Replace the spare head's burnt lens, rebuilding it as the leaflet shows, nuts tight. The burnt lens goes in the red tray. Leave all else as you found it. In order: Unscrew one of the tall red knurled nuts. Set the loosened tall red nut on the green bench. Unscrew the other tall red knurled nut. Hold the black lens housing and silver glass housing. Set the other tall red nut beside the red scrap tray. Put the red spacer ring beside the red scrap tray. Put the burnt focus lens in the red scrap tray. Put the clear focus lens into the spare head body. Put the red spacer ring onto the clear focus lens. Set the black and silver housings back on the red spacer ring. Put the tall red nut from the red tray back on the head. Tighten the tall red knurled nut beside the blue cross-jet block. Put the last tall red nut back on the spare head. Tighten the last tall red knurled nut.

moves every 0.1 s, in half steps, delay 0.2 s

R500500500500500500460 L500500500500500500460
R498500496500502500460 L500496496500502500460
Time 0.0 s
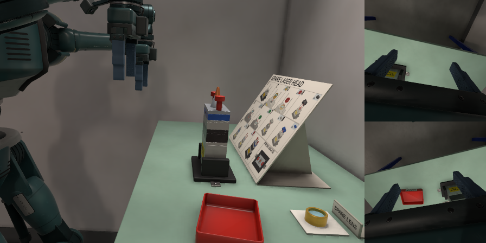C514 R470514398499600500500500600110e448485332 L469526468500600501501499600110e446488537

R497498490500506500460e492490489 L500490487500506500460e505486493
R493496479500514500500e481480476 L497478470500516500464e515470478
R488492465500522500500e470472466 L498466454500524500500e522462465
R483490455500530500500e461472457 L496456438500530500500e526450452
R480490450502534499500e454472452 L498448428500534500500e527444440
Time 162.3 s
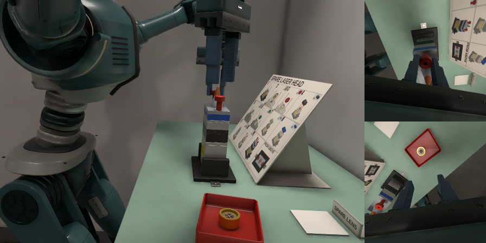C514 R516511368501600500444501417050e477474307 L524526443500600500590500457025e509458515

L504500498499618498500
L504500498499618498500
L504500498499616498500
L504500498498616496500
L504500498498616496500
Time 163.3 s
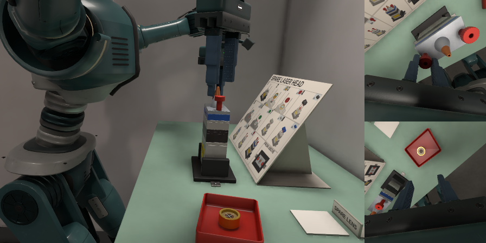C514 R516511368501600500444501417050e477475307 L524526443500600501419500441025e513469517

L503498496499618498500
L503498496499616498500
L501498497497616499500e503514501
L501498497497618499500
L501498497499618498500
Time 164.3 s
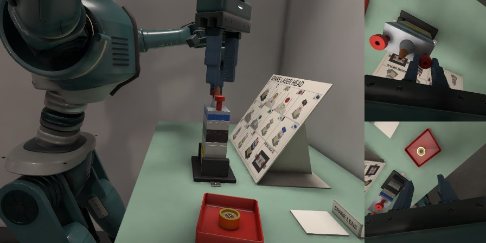C514 R516511368501600500444501417050e477474307 L525526443500600501489499599025e516479516

L500498500499616498500
L500498500499608498500
L500498500499570498500
L500498500500528500500
hold
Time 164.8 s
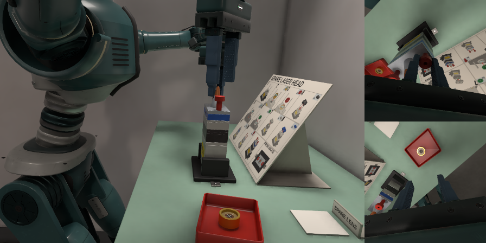C514 R516511368501600500444501417050e477475307 L525526443500600500579500561025e516483516

L500498500500500500500
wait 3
L500496500
hold
hold
L500496500500500500514
L500496500500500500509
hold
hold
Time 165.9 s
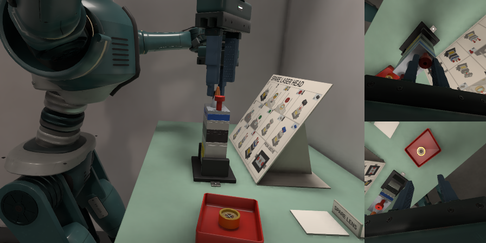C514 R516511368501600500444501417050e477475307 L525526443500600500586500551031e516483516

L500502500500476500500
L500502500500430500500e497488504
L501500502500396500500
L500498500499386503500
L500500500499384503500
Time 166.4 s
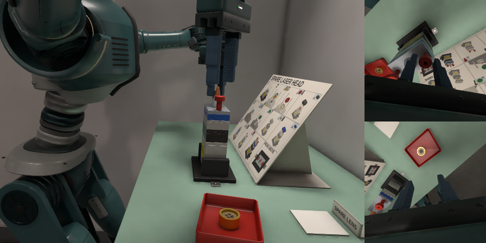C514 R516511368501600500444501417050e477475307 L525526443500600500566500575034e516482516

L500500500500384500500
L500500500500384500500e496482502
L500500500498382501500
L500500500499382503500
L500500500501382502500
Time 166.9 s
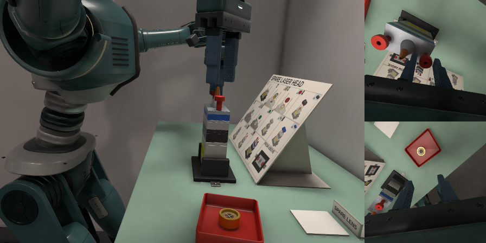C514 R516511368501600500444501417050e477475307 L525526443500600500469500595034e515478517

L500500500500384500500e496480500
L500500500500384500500
L500498500498384501500
L500500500498384501500e495480498
L500500500500384500500
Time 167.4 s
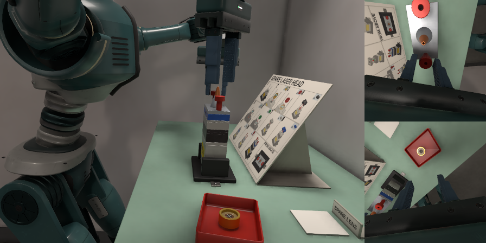C514 R516511368501600500444501417050e477474307 L525526443500600500402500520034e514474517

L500500500501384502500
L500500500499382503500
L500500500498382501500
L500500500500384500500e492474498
L500500500500384500500
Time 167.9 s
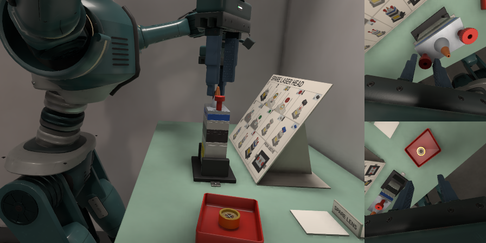C514 R516511368501600500444501417050e477475307 L525526443500600500434500425034e513470517

L500498500501384502500
L500500500499384503500
L502500499500384500500
L500500500500382500500e490470494
L500498500500384500500
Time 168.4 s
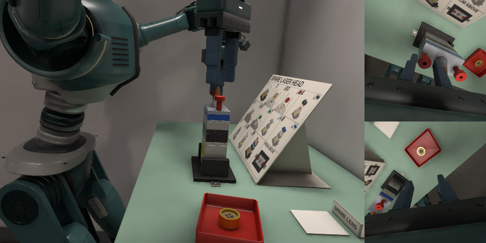C514 R516511368501600500444501417050e477475307 L525526443500600500531500405034e511464516

L500500500498384501500
L500502500499408503500
L500502500501452502500
L499500498500486500500
hold
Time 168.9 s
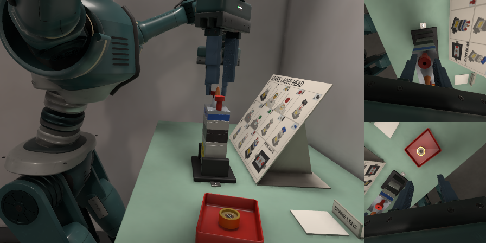C514 R516511368501600500444501417050e477474307 L525526443500600500595500468034e509458515

hold
hold
L500500500500500500481
hold
hold
hold
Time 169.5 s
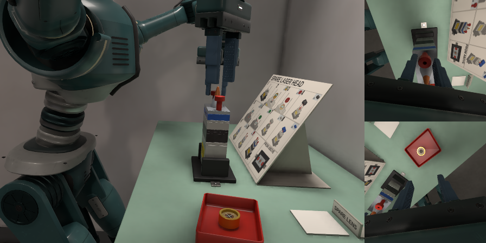C514 R516511368501600500444501417050e477474307 L525526443500600500595500470028e509457515

L503500501500526500500
L503500501500570500500
L503500501501604497500
L503500501501616497500
L504500500499618498500e506520503
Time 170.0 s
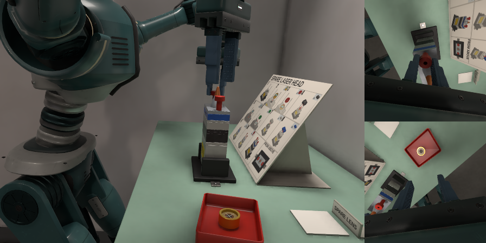C514 R516511368501600500444501417050e477474307 L524526443500600500586500450024e509459515

L504500500499616498500
L504500500499618498500
L504500498499618498500
L504500498499618498500
L504500498498618496500
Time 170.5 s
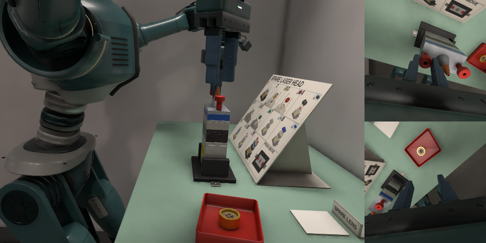C514 R516511368501600500444501417050e477475307 L524526443499600500501500400024e512465516

L504500498498618496500
L504500498499618498500e505518502
L504500498499618498500
L503500496499618498500
L503500496499618498500
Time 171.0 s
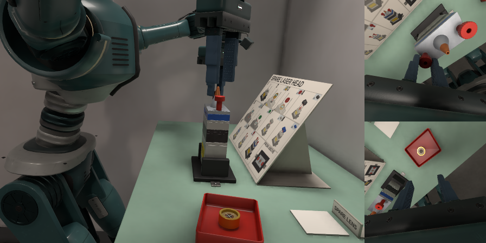C514 R516511368501600500444501417050e477475307 L524526443499600500414500449024e513471517

L503500496499618498500e504512498
L503500496499618498500
L501500497499618498500
L501500497498618496500
L501500497497620499500
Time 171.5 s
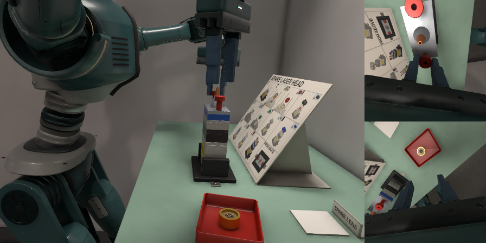C514 R516511368501600500444501417050e477475307 L525526443499600501413499549024e515475517

L501500497497618499500
L501500497497616499500e502510499
L499500498499616498500
L499500498499616498500
L500500500499618498500
